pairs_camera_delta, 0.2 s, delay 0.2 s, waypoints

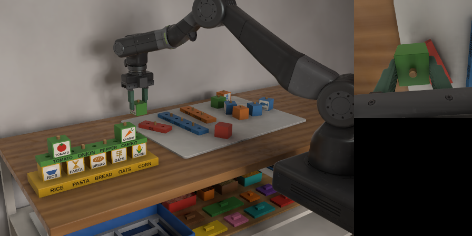R -143 -47 1490, 0 94 34, 82 -19 54, 43. Base. Camera 541, 1 -94 -33

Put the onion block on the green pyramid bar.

position x=-35 y=+18 z=-112 rotation rx=+0.1 ry=-25.9 rz=-9.0 grip=-10 | base forward=+0 left=+0 turn_left=+0.0
